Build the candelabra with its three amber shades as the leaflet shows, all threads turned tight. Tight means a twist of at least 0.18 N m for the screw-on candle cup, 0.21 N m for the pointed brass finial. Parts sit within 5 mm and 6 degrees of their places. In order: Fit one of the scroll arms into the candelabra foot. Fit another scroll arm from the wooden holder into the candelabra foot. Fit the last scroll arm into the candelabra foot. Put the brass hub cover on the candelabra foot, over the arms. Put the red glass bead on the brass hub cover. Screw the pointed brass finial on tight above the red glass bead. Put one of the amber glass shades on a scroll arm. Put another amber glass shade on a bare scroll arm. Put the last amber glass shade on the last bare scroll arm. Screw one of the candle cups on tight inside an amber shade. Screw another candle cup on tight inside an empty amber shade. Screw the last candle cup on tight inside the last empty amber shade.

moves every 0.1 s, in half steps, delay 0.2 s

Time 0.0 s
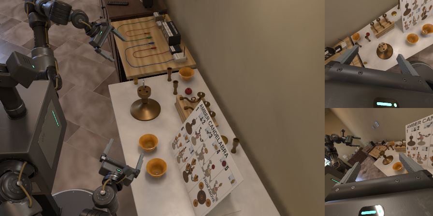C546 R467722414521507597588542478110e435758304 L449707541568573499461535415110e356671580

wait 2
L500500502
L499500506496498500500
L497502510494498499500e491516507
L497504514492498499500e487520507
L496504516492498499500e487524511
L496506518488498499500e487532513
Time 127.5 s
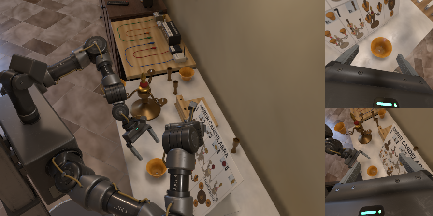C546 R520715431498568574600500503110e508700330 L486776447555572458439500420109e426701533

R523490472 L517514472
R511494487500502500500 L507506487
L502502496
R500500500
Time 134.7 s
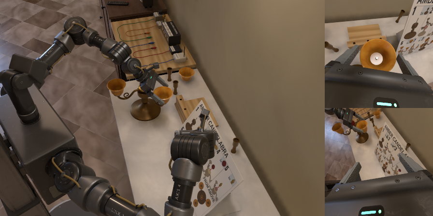C546 R527713423499567574600500501110e505701325 L502754516569571489483500401109e402689555

L500488500
L500474500
L500458500
L498452500
L498456500
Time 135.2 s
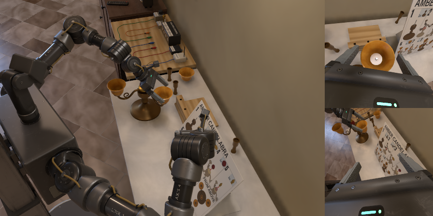C546 R527713423499567574600500501110e505701325 L502751516569571489483500401109e402688554

L500466502
hold
L500492500
hold
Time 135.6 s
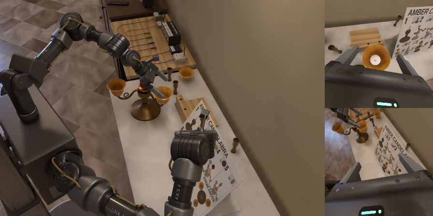C546 R527713423499567574600500501110e505701325 L502743516569571489483500401109e400683553

hold
hold
B503500502
B513500508
L502502502 B528500516
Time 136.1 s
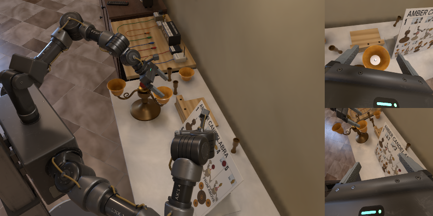C546 R527713423499567574600500501110e505701325 L502743516569571489483500401109e400682553

B542501525
R509506513 L507510511 B553502532
L503506508 B560502536
B563502535
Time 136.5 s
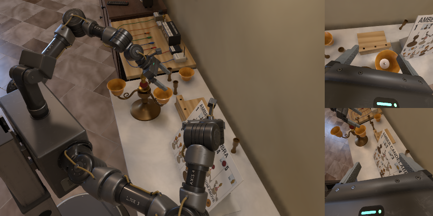C546 R536712438496567574600500506110e516701337 L506742530570571493489501401109e403682560

L498498500 B561502535
B557502534
B548501527
B536501520
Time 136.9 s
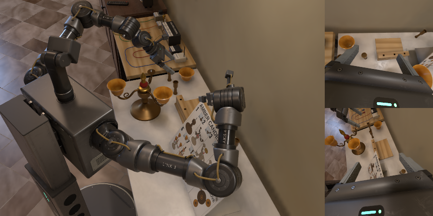C546 R553713473488567573599500517110e544701370 L513743561570571500499500400109e406682579

B521500513
R495496489 L497494492
hold
L497494492
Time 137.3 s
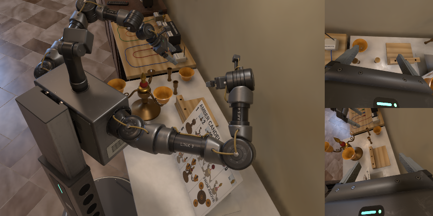C546 R560713492484567572598501522110e559701391 L516744577570571503504500400109e408682591

hold
hold
hold
hold
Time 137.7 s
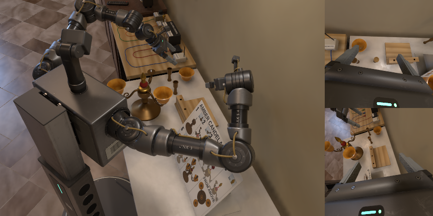C546 R560713490484567572598500521110e559702390 L516743576570571503504500400109e408682591

hold
hold
hold
L505512511500494502500
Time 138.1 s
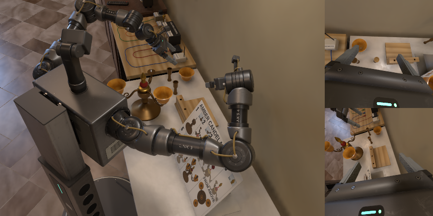C546 R559713490484567572598500522110e559702391 L516743576570571503504500400109e408682591

L512524519500488502500
L521542530500480504500
L528556541499474506500
L533568550499470508500
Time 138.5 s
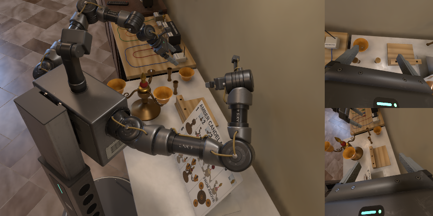C546 R559713490484567572598500522110e559702391 L517746579569572507510500400109e410683591

L537572554497468508500
L537576556497464508500
L535576556497464508500
L535574554497466508500
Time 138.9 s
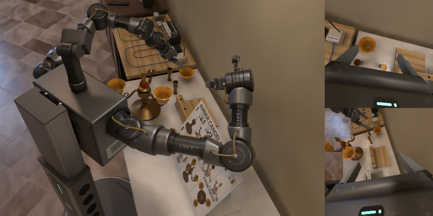C546 R560713490484567572598500522110e559702391 L524760589562576520530500405109e421690588

L533570552497468506500
L530560545497470506500
L523550536498476504500
L518536526500482504500
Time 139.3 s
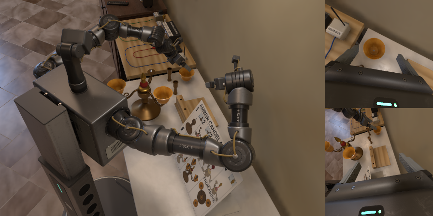C546 R560713490484567572598500522110e559701391 L531774599552579531552500414109e434701581

L510526519500488502500
L507510509
L502504504500498500500
hold
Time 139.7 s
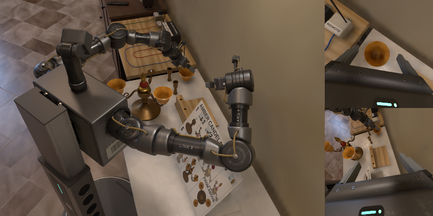C546 R560713490484567572598500522110e559701391 L535781604546581536561500421109e443709574

hold
hold
L502512502
L504528504
L508548505
